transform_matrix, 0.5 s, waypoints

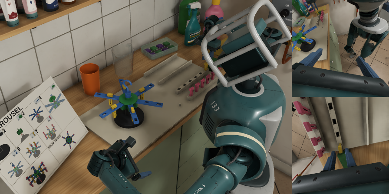R 188 -639 103, -1 0 -100, 87 -49 -1, 29. L 348 173 185, -37 -71 -59, -65 66 -38, 110. Base. Camera 138 927 1091, 19 -75 -63, -97 -24 0
right matrix: 0.490 0.872 -0.006 0.188 0.872 -0.490 0.004 -0.639 0.001 -0.007 -1.000 0.103; gripper: 0.029
left matrix: -0.661 -0.652 -0.371 0.348 -0.247 0.656 -0.713 0.173 0.709 -0.379 -0.595 0.185; gripper: 0.110
base: 0.000 0.000 0.000

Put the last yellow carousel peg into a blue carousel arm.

right matrix: 0.467 0.884 -0.006 0.188 0.884 -0.467 0.004 -0.639 0.001 -0.007 -1.000 0.079
left matrix: -0.661 -0.652 -0.371 0.348 -0.247 0.656 -0.713 0.174 0.709 -0.379 -0.595 0.184
